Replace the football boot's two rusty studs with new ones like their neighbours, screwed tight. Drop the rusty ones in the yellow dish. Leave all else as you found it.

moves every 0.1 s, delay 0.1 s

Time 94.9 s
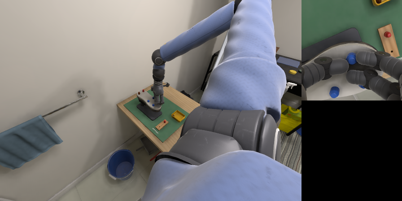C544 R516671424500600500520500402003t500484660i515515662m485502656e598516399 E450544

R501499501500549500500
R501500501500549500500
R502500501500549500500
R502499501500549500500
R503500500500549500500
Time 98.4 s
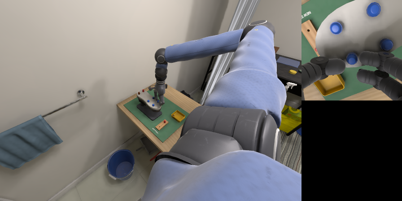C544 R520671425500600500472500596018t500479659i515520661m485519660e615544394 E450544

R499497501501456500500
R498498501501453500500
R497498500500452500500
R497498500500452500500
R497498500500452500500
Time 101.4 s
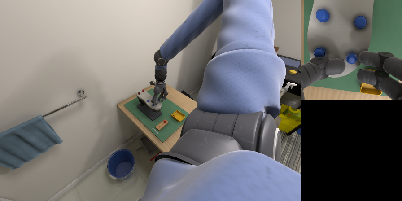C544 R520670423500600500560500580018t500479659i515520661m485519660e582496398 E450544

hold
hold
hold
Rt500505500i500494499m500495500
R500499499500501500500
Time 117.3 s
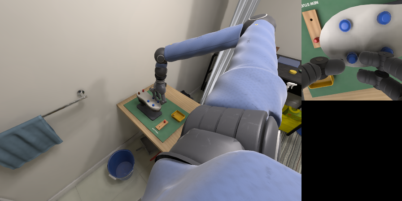C544 R519670425500600500446500584018t500479658i515520660m485519660e612537395 E450544

R498498501500453500500
R498499500500452500500
R498499499500450500500
R497498499500450501500
R496497499501451501500
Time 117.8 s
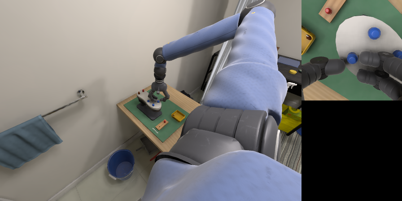C544 R518670426500600500400500510018t500479658i515520660m485519660e607527397 E450544

R497498497501451500500
R497498497500450500500e484481504
R497498496500450500500
R498498496500450500500
R499498496501450500500
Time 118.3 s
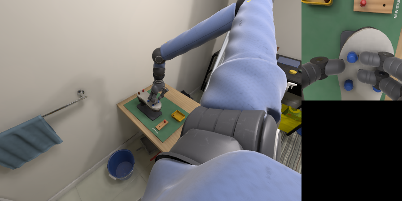C544 R517670425500600500434500425018t500479658i515520660m485519660e599517398 E450544

R500498496501450500500
R500498495500451500500
R500498495500451500500e485484501
R500498495500450500500e485484501
R501498496500450500500e485485501
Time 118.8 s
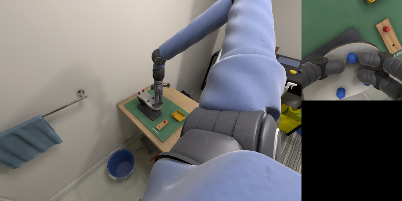C544 R516670424500600500513500401018t500479658i515520660m485519660e591507399 E450544

R503499496500451500500e487485500
R504499496500451500500e486486500
R503498497500450500500e485487500
R503498497500450500500
R503498498500450500500
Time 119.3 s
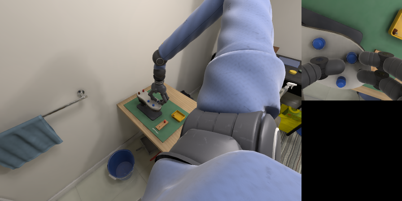C544 R518670422500600500592500462018t500479658i515520660m485519660e583497398 E450544

R503498499500450500500e482487500
R503498499500451500500
R503498500500451500500e480489501
R503499500500451500500
R503501501500456501500
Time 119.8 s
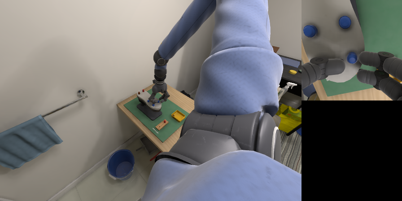C544 R519670422500600500585500552018t500479658i515520660m485519660e572489398 E450544

R502502501500465501500e484497502
R502501500501480500500
hold
R500498498
hold
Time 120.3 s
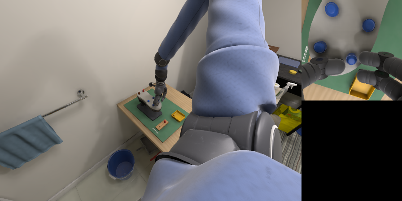C544 R520671423500600501547500588018t500479658i515520660m485519660e565485397 E450544

Rt500504500i500495499m500496500
Rt500505500i500495499
Rt500505500i500495500m500495500
R500498498499501500500t500504500i500495500m500495500
Rt500499500i500501500m500495500
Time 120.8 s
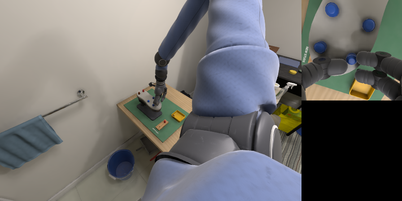C544 R520671423500600501548500588010t500482659i515516660m485515660e565486397 E450544

Rm500495500
R500499498500501500500i500500499m500495500
R500499498500504500500t500501500m500501500
R500498498500509500500t500505498i500496499m500498499
R499498498501517500500t500510495i500492497m500495497
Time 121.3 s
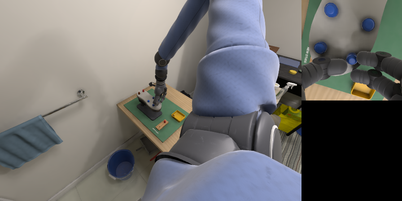C544 R520671423500600500551501586008t500482659i515516660m485509660e565486398 E450544

R499498497501526500500t500512493i500490495m500492495
R498498497500537500500i500489495
R498499497500545500500t500512493i500488494m500495498
R497499498500548500500t500512493i500487494
R497499498500550500500t500513493e519518503
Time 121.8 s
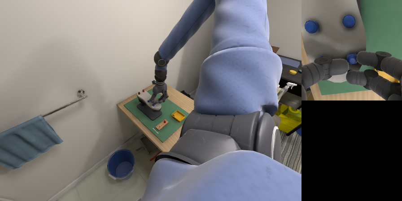C544 R519671422500600500585500553003t500484659i515516661m485503655e574491398 E450544

R497499499500550500500i500486494
R497499499500550500500
R498499500500550500500
R498499500500549500500e515520503
R499499500500549500500
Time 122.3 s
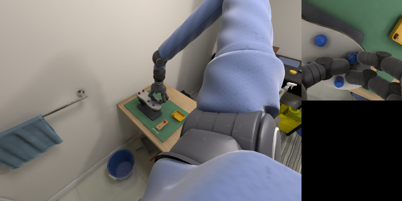C544 R517671422500600500589500454001t500485659i515517661m485501655e584500399 E450544

R499499500500550500500
R499499500500550500500
R500499501500550500500
R500499501500550501500e515520500
R501499500500550500500
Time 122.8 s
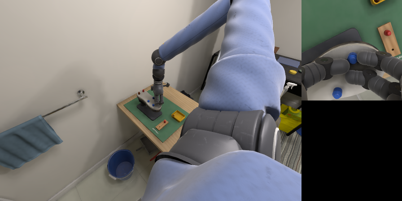C544 R516671424500600500514500401001t500485660i515517662m485501655e593509399 E450544

R501499500500549500500
R501499500500549500500
R502499500500550500500
R502500499500550500500
R502499499500549500500
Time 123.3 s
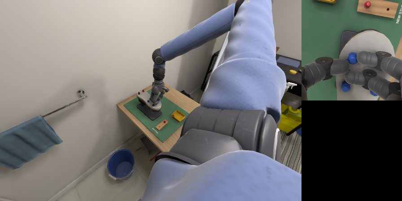C544 R517671426500600500428500431001t500485660i515517662m485501655e601519398 E450544

R502499499500550500500
R502499498500550500500i500485492
R502499498501549500500
R502499497500549500500
R502499497500549500500
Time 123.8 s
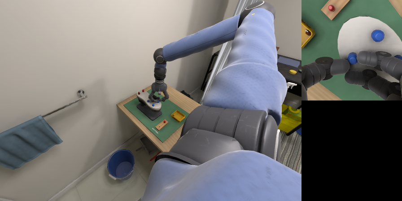C544 R518671426500600500402500518001t500485660i515517662m485500655e608530397 E450544

R502499497500548500500
R501499496500548500500
R501499496500548500500
R500499496500545500500
R500499497500539499500
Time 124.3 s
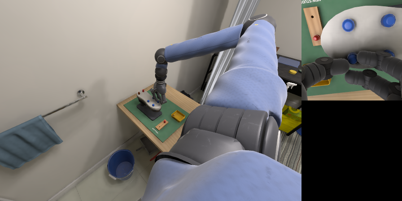C544 R520671425499600500454500589001t500485660i515517662m485500655e614539395 E450544

R500499497500530500500
R500499498500516500500
R500499499
hold
hold
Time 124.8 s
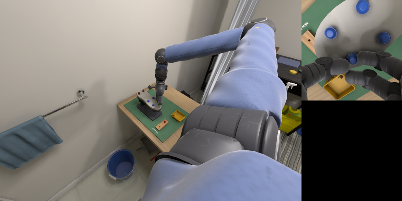C544 R520671424500600500498500600001t500485660i515517662m485500655e615541395 E450544

Rt500508495i500490495
Rt500502499i500497499
Rt500499500i500501500m500501500
Rt500497500i500503500m500503500
Rt500496500i500505500m500504500
Rt500495500i500506500m500508501
Rt500495499i500504499m500514503
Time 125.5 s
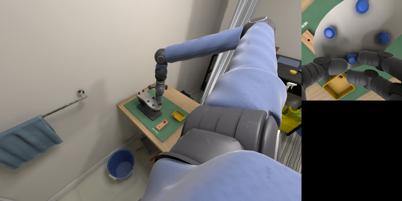C544 R520671424500600500497500600008t500482660i515520662m485503655e614541394 E450544

Rt500497499i500499499m500514504
Rt500499499
Rm500505502
Rm500503501
R500496499t500501500
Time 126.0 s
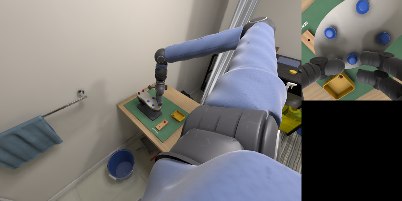C544 R520671424500600500497500600018t500478659i515520661m485518659e614541395 E450544

R500494499500496500500
R500495499500483500500
R500498500500470500500
R500499501500460500500e496494502
R499498501500454500500
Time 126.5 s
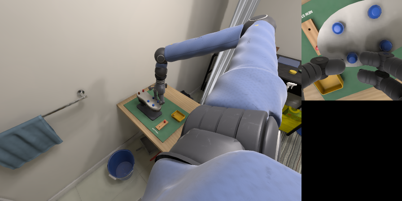C544 R520670425500600500465500594018t500479659i515520661m485520660e614539395 E450544

R498498501501452500500
R498498501501452500500
R498498500500452500500
R497498500500452500500
R497498500500452500500
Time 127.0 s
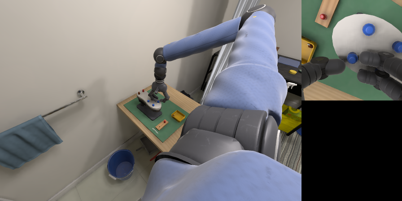C544 R519670426500600500405500530018t500479659i515520661m485520660e609531396 E450544

R497498498500452501500
R497498498500452501500
R497498497500452500500
R497498497500451500500
R497498496500450500500
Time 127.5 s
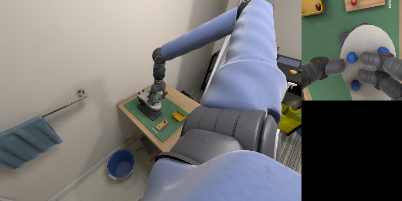C544 R517670425500600500418500442018t500479659i515520661m485520660e603522398 E450544

R498498496501449500500
R499498495500449500500
R499498495500450501500
R500498496500451501500
R501498496500451500500
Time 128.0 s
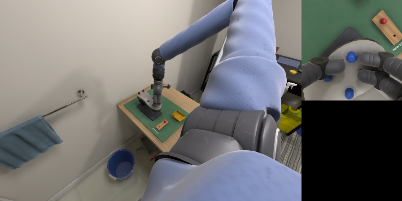C544 R516670424500600500501500400018t500479659i515520661m485520660e596513399 E450544

R501499496501454500500
R501501496500464500500e488491502
R501502497500474500500e490494502
R501501497500483500500
R501500498500490500500
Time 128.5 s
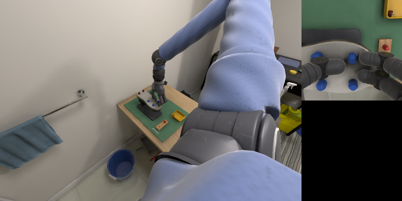C544 R517671423500600500564500423018t500479659i515520661m485520660e589505399 E450544

R500499498500495501500
R500499498
R501499498500499500500
hold
R500498499
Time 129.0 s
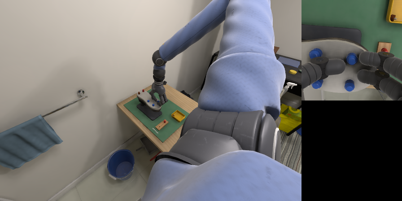C544 R517671423500600500570500429018t500479659i515520661m485520660e589505399 E450544

hold
hold
Rt500501500i500499499
R500499498501501500500t500505500i500494499m500496500
hold
Rt500504500i500495500m500495500
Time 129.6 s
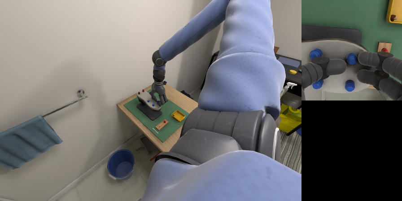C544 R517671423500600500569500428013t500482659i515517660m485518660e589505399 E450544

Rt500499500i500499500m500495500
R500498498500501500500i500501500m500495500
Rm500495501
Rt500499500i500501500m500495500
R500499499500501500500m500495500
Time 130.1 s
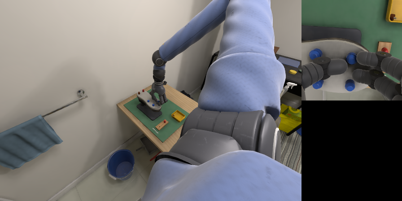C544 R517671422500600500569500427009t500482659i515517660m485511660e589505399 E450544

Rt500507497i500494498m500496497
R500498499500501500500t500504500i500497500m500498500
R500498499500504500500t500502500i500499500
R500498499500508500500t500506496i500494496m500496498
R500498499500515500500t500513491i500488493m500490494
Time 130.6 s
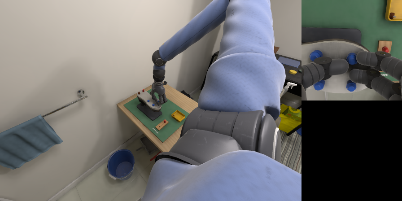C544 R517671423500600500565500424005t500483659i515516661m485507660e589505399 E450544

R500498499500524500500t500518488i500484491m500487492
R500498500500536500500
R500498500500545500500t500519488i500482490m500493497
R500498501501548500500i500481490
R501498501501549500500t500520487m500494497e510519501
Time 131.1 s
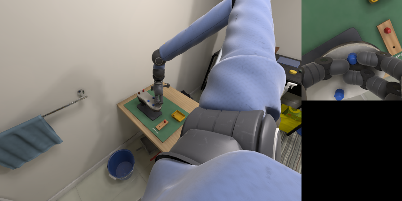C544 R516671424500600500509500400000t500485659i515517661m485497655e594511399 E450544

R501499500500549500500i500480489m500493496
R501499500500549500500i500479489
R502499500500549500500
R502499499500549500500
R502499499500549500500
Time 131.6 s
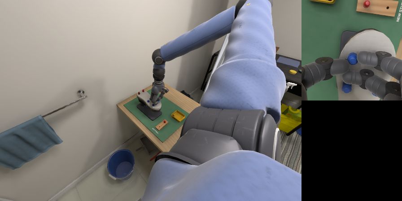C544 R517671426500600500426500433000t500485659i515517661m485496656e601520398 E450544

R503499499500549500500
R503499498501548500500t500521486i500479488
R503499498501545500500
R502499498500539500500
R501499497500531500500
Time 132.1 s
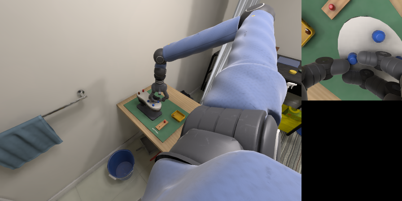C544 R518671426500600500401500514000t500485660i515517662m485496656e608530397 E450544

R500499498500524500500
R500499498500514500500
hold
hold
R500499498500508500500
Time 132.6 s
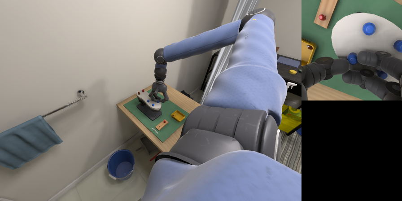C544 R519671426500600500409500541000t500485660i515517662m485496656e610534396 E450544

R501499498500515500500
R501499498500517500500
R501499498501515500500
R500499499501509499500
hold
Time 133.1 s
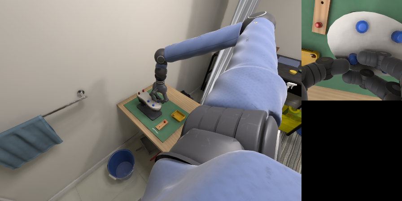C544 R519671425499600500421499561000t500486660i515517662m485497656e612537396 E450544

R500499500500501500500
hold
hold
R500499499t500515490i500483491m500495496
Rt500505497i500494497m500498499
Rt500499500i500501500m500501500
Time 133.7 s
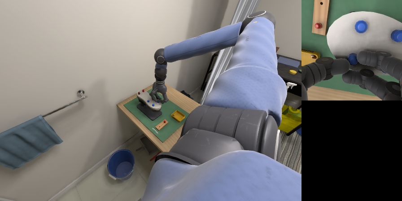C544 R519671425500600500421500562000t500485660i515517662m485497656e612536396 E450544

Rt500498500i500502500m500502500
Rt500496500i500504500m500504500
Rt500495500i500505500m500506501
R500496498t500492499i500508499m500517502
R500493498t500495499i500504499m500519503
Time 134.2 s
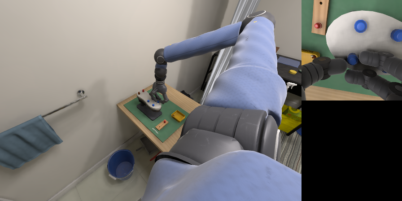C544 R519671425500600500422500562008t500481660i515521662m485502657e612536396 E450544

R500489498i500500499m500516503
R500485498m500509502
R501483498
R500483498e501492498
R500487498t500501500i500499499m500501500e496482500
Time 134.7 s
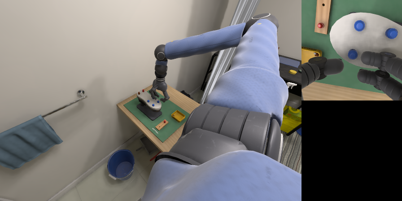C544 R519665425499600500422499562022t500476659i515522661m485520660e615538394 E450544

R500490499e497485500
R501494498m500501500e498493500
hold
hold
R500499499
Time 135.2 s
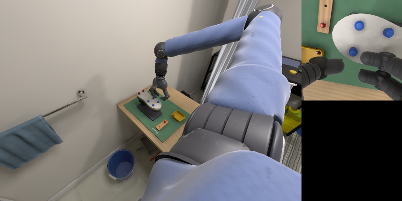C544 R520662425500600500422500562021t500477659i515522660m485521660e613531394 E450544

hold
hold
R495494501500502500500
R490490505500503500500
R484491510500504500500e473472510
R478493513500506500500e462464513
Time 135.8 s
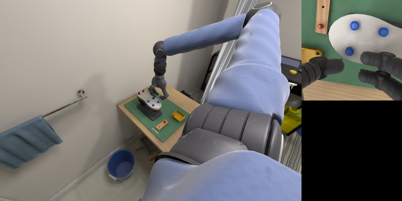C544 R517660427500600500423500564022t500477659i515522660m485521660e610528395 E450544

R474495515500506500500e462472513
R472497517500506500500e464484513
R470497519500507501500
R466498521501508501500
R462500524501509501500
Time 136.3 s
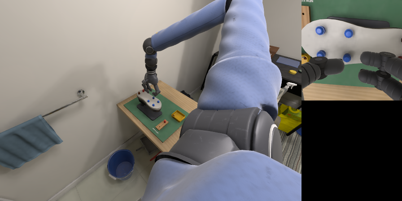C544 R503659436501600499431501572022t500477659i515522660m485521660e589513402 E450544

R461501523500509501500
R465501520500508501500
R473500516501506501500
R482499511501505501500
R490498505
